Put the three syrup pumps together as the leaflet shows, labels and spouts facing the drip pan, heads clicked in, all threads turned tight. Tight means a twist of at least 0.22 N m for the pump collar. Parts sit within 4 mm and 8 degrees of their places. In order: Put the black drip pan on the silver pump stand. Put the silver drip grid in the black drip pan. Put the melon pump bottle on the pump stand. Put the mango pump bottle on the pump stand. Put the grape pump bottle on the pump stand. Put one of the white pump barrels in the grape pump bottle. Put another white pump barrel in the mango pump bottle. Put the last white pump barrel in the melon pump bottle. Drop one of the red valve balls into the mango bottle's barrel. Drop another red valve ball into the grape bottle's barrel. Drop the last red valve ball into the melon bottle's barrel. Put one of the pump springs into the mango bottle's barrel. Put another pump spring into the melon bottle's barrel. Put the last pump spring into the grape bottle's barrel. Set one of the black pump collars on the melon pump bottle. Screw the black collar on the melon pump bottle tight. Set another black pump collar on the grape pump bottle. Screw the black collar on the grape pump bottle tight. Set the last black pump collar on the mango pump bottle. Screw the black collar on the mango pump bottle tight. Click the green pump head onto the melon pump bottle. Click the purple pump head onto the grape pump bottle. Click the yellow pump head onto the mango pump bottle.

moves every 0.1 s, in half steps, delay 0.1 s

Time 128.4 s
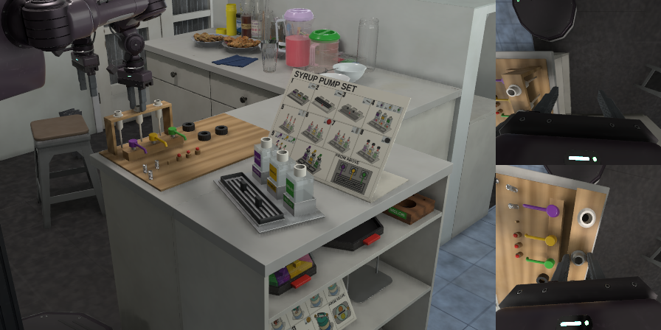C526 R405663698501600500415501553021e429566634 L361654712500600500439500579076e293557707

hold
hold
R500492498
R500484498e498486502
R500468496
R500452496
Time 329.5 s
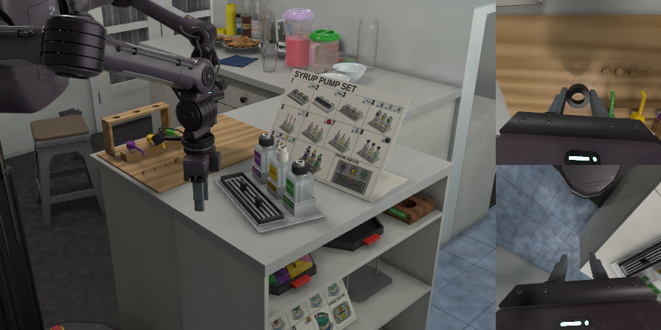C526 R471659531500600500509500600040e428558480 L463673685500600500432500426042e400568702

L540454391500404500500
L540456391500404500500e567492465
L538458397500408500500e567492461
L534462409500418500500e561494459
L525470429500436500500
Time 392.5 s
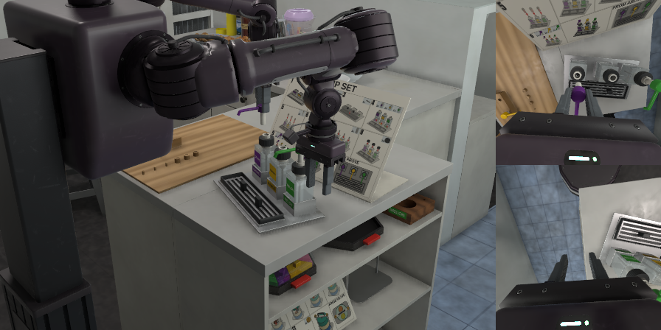C526 R537659548500600500434500575040e545557482 L506640630500600500542500409026e437551606

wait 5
L500504500
L502510502
L506518506
L508522508
L506522504500498500500
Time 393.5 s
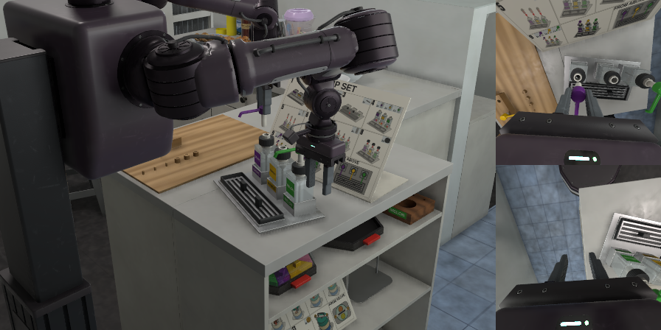C526 R537659548500600500434500576040e545557482 L507643632500600500542500409026e440554605

L500520502
L498520500
L496518498
L496516498
L496514498
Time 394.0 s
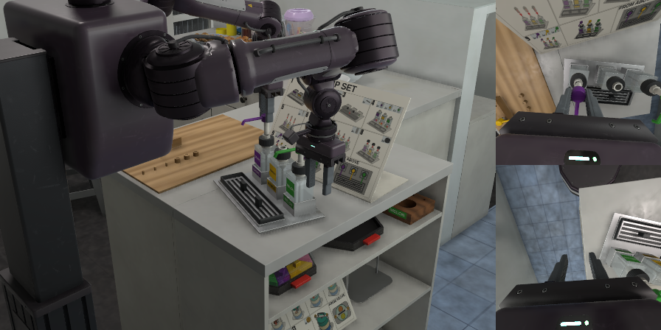C526 R537659548500600500434500575040e545557482 L508649633500600500543500410026e441558604

L496512498
L496506498
L496502498
hold
hold
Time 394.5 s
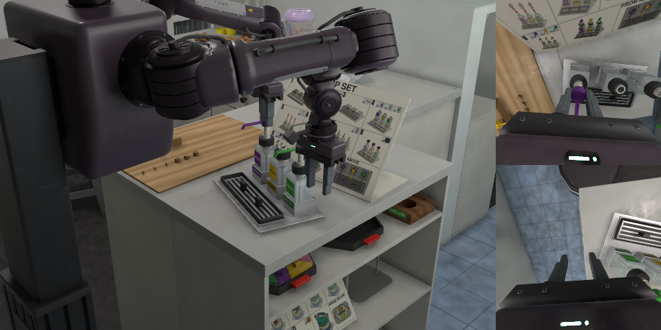C526 R537659548500600500434500576040e545557482 L508652633500600500543500410026e442559604

hold
L496502498
L496508498
L496514498
L496520496
L496524498
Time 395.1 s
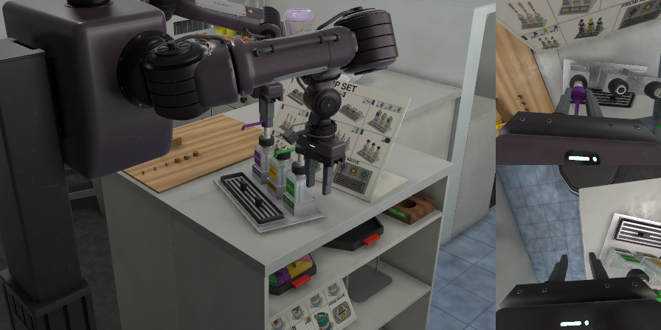C526 R537659548500600500434500576040e545557482 L508652633500600500543500410026e442560604

hold
L496518498
L496514498
L496502498
L496492498
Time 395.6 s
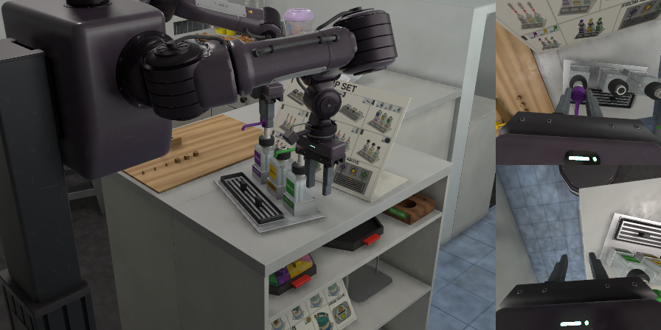C526 R537660548500600500434500575040e545558482 L508653633500600500543500410026e442560604

L496484498
L494480496
L494484496
hold
hold
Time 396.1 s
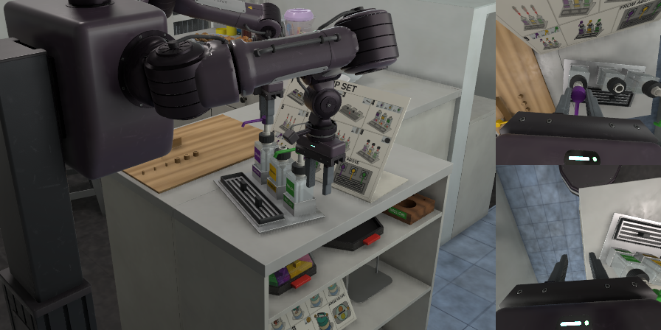C526 R537659548500600500434500575040e545557482 L508650633500600500543500410026e441558604

hold
hold
L496498496
hold
hold
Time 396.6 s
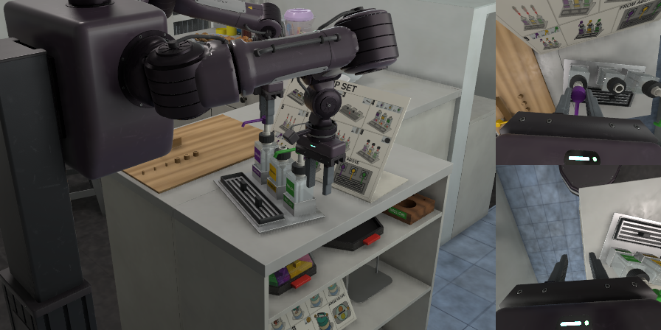C526 R537659548500600500434500575040e545557482 L508650633500600500543500410026e441558604

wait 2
L496502498
L496508498
L496510498
L496508498
L496504498
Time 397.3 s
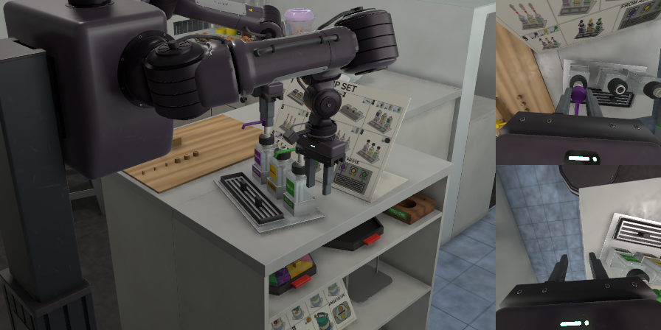C526 R537659548500600500434500576040e545557482 L508652633500600500543500410026e442559604

hold
hold
L496498496500500500520
hold
hold
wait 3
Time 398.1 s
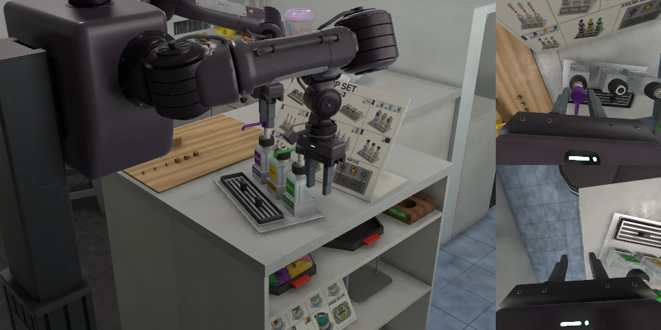C526 R537659548500600500434500575040e545557482 L508652632500600500543500410046e442559604

hold
L496492498
L496480498
L494464498
L488452502500496498500
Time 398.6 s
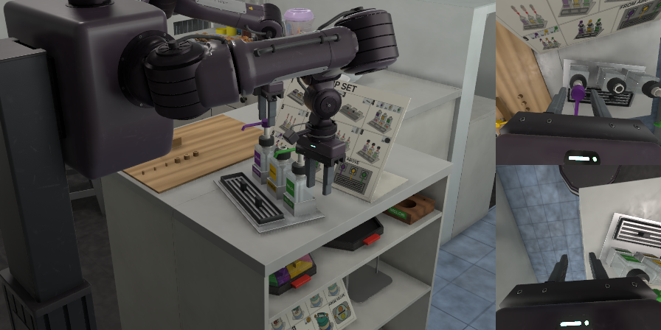C526 R537660548500600500434500576040e545557482 L508648633500600500543500410046e441557604

L474456509500488498500
L456468517500476500500
L435490531500462500500
L415512540500450500500
L403526546500444500500e427512537
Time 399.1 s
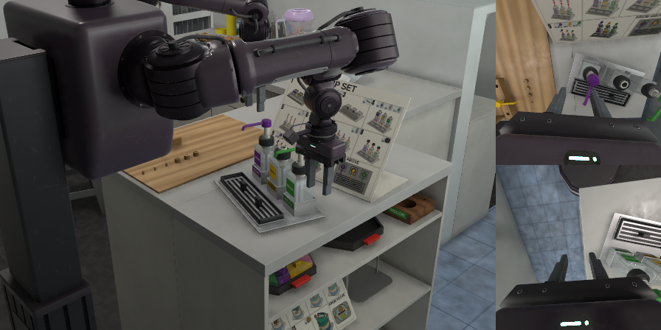C526 R537659548500600500434500575040e545557482 L495643639501600501566500425046e427554612

L399530550502440500500e425512530
L399530550502438500500
L399530548500438500500
L399530548502440498500
L399530548502440500500
